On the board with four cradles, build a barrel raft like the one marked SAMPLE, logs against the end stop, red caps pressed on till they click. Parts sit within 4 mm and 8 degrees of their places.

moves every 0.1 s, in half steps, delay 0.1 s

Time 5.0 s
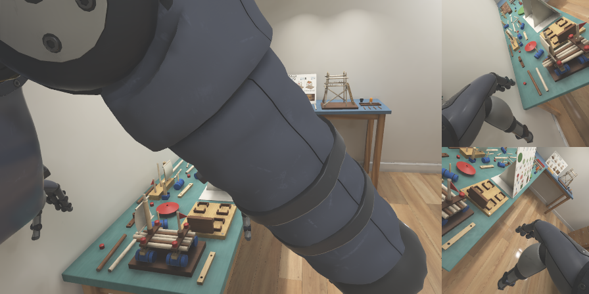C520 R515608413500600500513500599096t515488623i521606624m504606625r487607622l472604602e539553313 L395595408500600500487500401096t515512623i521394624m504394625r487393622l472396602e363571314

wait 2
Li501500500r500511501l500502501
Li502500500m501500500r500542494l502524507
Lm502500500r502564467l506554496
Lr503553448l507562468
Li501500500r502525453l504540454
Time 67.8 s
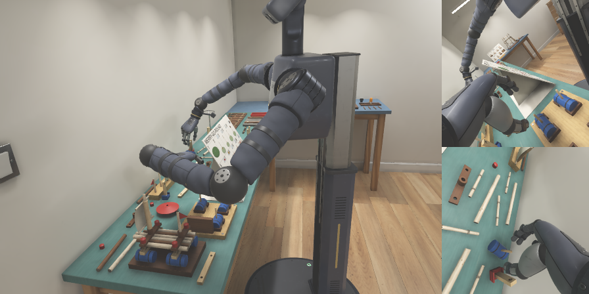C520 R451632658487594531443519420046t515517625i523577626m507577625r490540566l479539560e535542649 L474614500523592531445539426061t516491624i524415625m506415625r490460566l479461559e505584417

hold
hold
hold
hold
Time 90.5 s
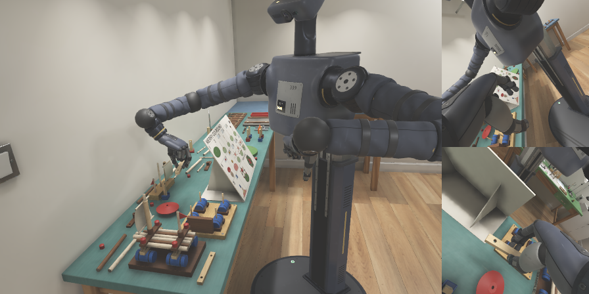C520 R460609512500600500600500497011t515533624i524559625m507559625r490542556l478542551e466562576 L562582435502592539495539408061t516491624i524415625m506415625r490460566l479461559e638551388

B483499573
B484499569
R499500501 B486499561
B488499552
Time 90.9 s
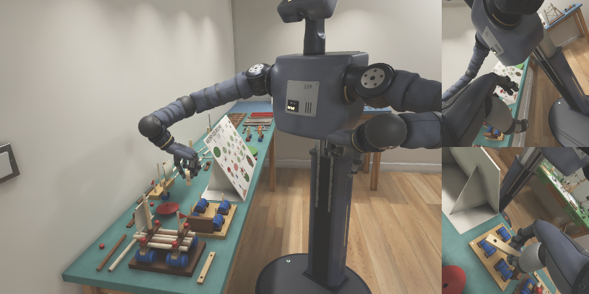C520 R471609489500600500598500519011t515533624i524559625m507559625r490542556l478542551e463562553 L587582435493592538515539409061t516491624i524415625m506415625r490460566l479461559e670551406

R497500503 B490499543
B492500531
L497500500 B495500519
hold
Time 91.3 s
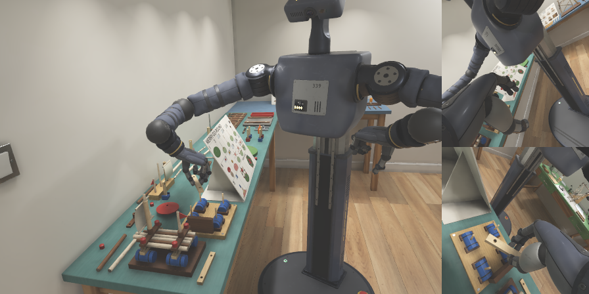C520 R479609478500600500595500530011t515533624i524559625m507559625r490542556l478542551e463562543 L600582438488592537526539412061t516491624i524415625m506415625r490460566l479461559e684551417

R497500503
hold
R500500500
hold
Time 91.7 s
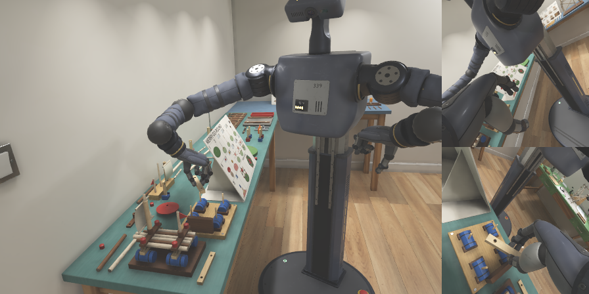C520 R479609477500600500595500531011t515533624i524559625m507559625r490542556l478542551e463562543 L600582438488592537527539412061t516491624i524415625m506415625r490460566l479461559e684551417

hold
hold
R504500499
R530500494497492506500
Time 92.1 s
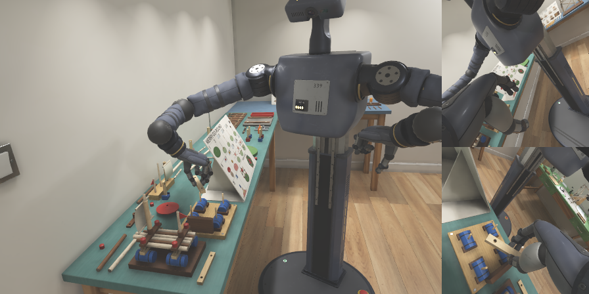C520 R479609477500600500595500531011t515533624i524559625m507559625r490542556l478542551e463562543 L600582438488592537527539412061t516491624i524415625m506415625r490460566l479461559e684551417

R563500489495486512500
R596500484493478517500
R618500482491474519500
R628500481489472521500
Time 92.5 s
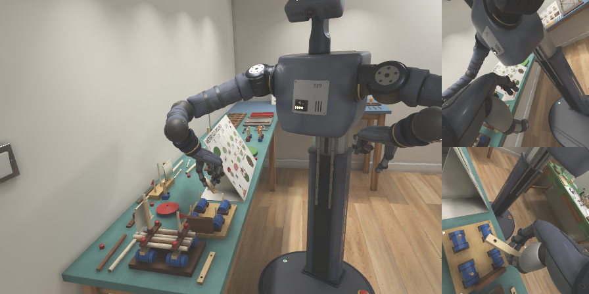C520 R495609474491599495590511543011t515533624i524559625m507559625r490542556l478542551e464564537 L600582439488592537527539412061t516491624i524415625m506415625r490460566l479461559e684551417

R627500482489468521500e519510423
R627500488486464518500
R616500500486462515500
R549504531496458504500t503520493r500501500
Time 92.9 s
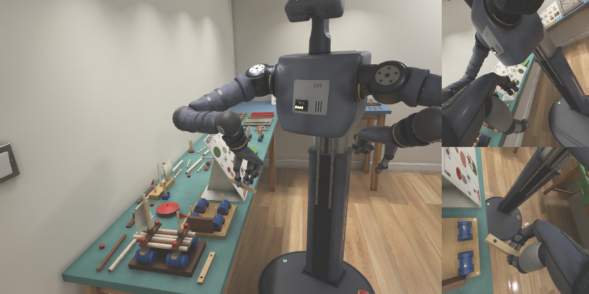C520 R523609471478596482573528562011t515533624i524559625m507559625r490542556l478542551e470567519 L600582438489592537527539412061t516491624i524415625m506415625r490460566l479461559e684551417

R473508560506452495500e481490542
R419518571513456488500e464464576
R395528568519464485500e464464589
R389534562522470488500e473464578
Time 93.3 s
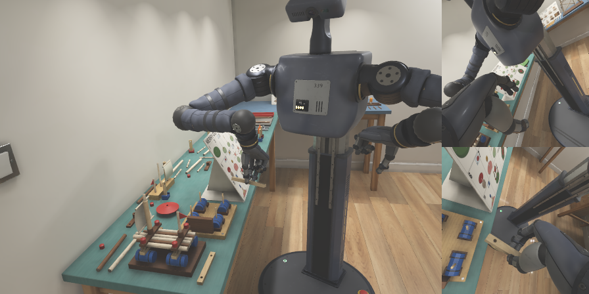C520 R516612483489597480550523584011t515533624i524559625m507559625r490543556l478542551e464562533 L600582439488592537527539412061t516491624i524415625m506415625r490460566l479461559e684551417

R394534558522472491500e481464563
R403534550520474493500e486464545
R414538545519478494500e493478531
R437540532513484496500e498494518
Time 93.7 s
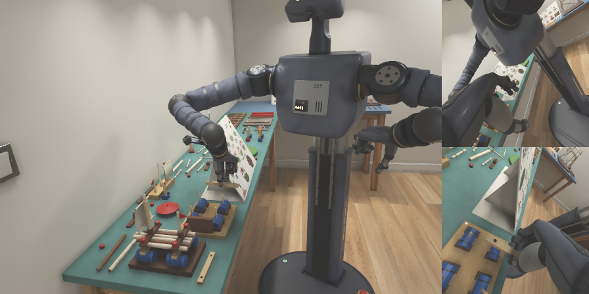C520 R494620495499600494532506595011t515533624i524559625m507559625r490543556l478542551e461555544 L601582438488592537527539412061t516491624i524415625m506415625r490460566l479461559e684551417

R464536519509490498500e501506507
R484522509
hold
hold
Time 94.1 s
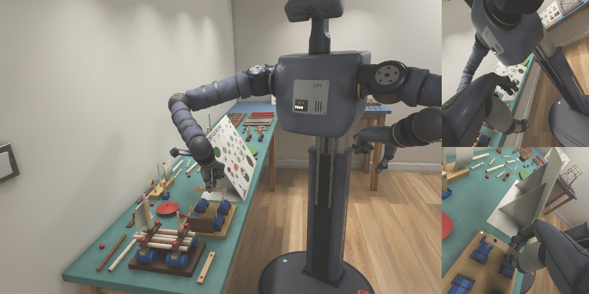C520 R487627499501600499526500597011t515533624i524559625m507559625r490543556l478542551e461556544 L600582439488592537527539412061t516491624i524415625m506415625r490460566l479461559e684551417

hold
R501502499501500501500
R504504499501498501500
R504506499
